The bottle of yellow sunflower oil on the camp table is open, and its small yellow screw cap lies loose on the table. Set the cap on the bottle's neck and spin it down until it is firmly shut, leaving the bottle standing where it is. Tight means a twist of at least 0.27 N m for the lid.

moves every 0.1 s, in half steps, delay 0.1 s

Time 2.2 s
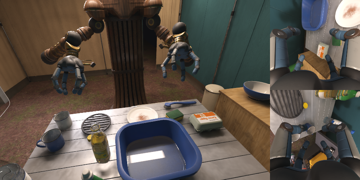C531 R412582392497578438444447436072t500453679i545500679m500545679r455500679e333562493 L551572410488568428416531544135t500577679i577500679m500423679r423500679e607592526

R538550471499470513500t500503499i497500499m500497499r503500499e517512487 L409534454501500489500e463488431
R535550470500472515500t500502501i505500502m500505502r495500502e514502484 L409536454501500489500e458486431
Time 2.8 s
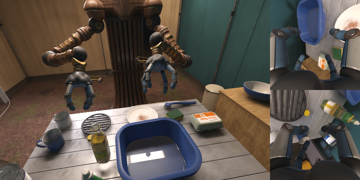C531 R423601381503578438478440423067t500456679i543500679m500543679r457500679e338564487 L521584394495572430421540546135t500577679i577500679m500423679r423500679e594587504

R527552470500474516500 L413540455502502491500e440480440
R524548473500476516500 L413542455503502489500e436480441
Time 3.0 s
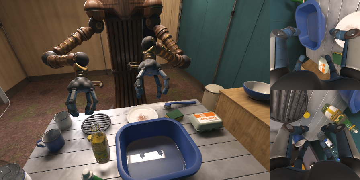C531 R426607377504578438490439422067t500456679i543500679m500543679r457500679e340563484 L511589389498572431422542546135t500577679i577500679m500423679r423500679e588585497

R518542474499482513500 L416542457504502491500e433480446
R515538479498486509500 L420538458502502491500e432478450
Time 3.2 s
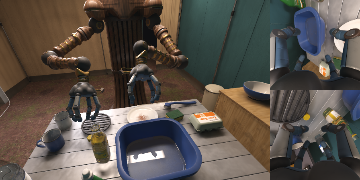C531 R428612374504579439500439421067t500456679i543500679m500543679r457500679e342562481 L501594384501574432424545548135t500577679i577500679m500423679r423500679e581583490

R512530482497492505500 L430534463500500494500e437482459
R511526487 L440530469501500498500e446488469
